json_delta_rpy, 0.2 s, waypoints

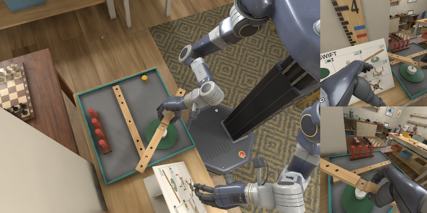R 449 -65 119, 30 24 -92, 65 -76 1, 26, tips 15 29 124, 23 70 125, 6 70 124, -10 43 56, -22 42 51. L 419 222 209, 0 -47 -88, -100 0 0, 96, tips 15 12 123, 21 -106 124, 4 -106 125, -13 -107 122, -28 -104 102. Base. Camera 634 192 985, -19 -34 -92, -91 40 4

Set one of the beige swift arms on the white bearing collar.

{"right": {"position": {"x": -0.1, "y": 0.3, "z": -0.1}, "rotation": {"roll": 0.4, "pitch": -0.2, "yaw": -0.1}, "grip": 0.11, "thumb": {"thumb_x": 4.5, "thumb_y": 36.8, "thumb_z": -17.1}, "index": {"index_x": -2.0, "index_y": -21.6, "index_z": -7.0}, "middle": {"middle_x": -0.6, "middle_y": -18.5, "middle_z": -7.1}, "ring": {"ring_x": -0.1, "ring_y": 0.2, "ring_z": -0.1}, "little": {"little_x": 0.5, "little_y": -0.4, "little_z": 0.3}}, "left": {"position": {"x": 0.0, "y": -0.2, "z": 0.0}}, "base": {"forward": -0.2, "left": -0.2, "turn_left": 0.0}}
